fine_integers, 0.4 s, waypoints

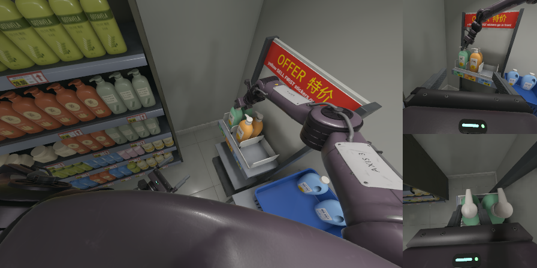R 750 -98 422, 42 26 -87, 51 -86 -1, 35. L 307 153 433, 81 -59 0, -59 -81 0, 110. Base. Camera 126 14 1019, 54 10 -84, 19 -98 0
74969,-9826,42162,-28072,-7602,-7353,3459,30677,15260,43346,18627,-6018,18605,11000,0,0,0

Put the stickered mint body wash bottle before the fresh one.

74863,-9873,42057,-28097,-7611,-7329,5358,30677,15277,43348,18630,-6028,18606,11000,18,10,-2
